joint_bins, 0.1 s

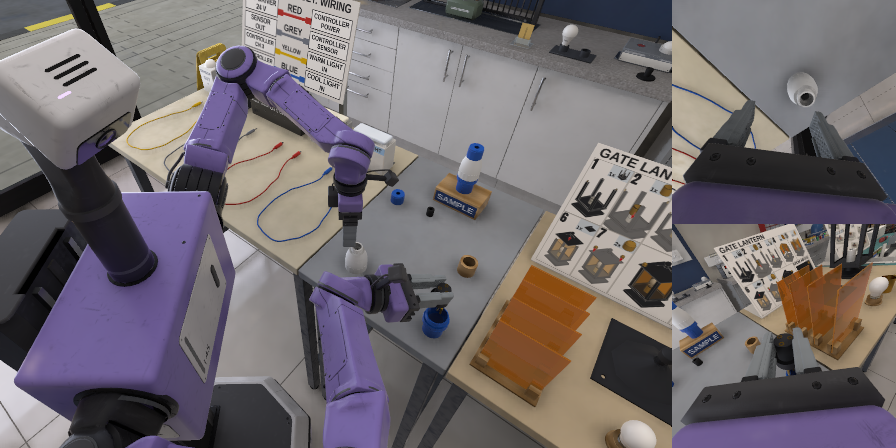R joints 106 15 71 115 -132 -96 -39, 542 66 143, 95 20 -24, 19 -98 -7, 26. L joints 161 64 30 131 85 96 20, 376 264 105, -1 0 -100, 0 -100 0, 78. Torso joints 700. Base. Camera 339 -349 769, 1 68 -73, 100 -2 0

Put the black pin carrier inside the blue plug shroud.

129 128 127 128 127 130 127 45 128 128 128 128 128 128 128 211 128 128 128 128
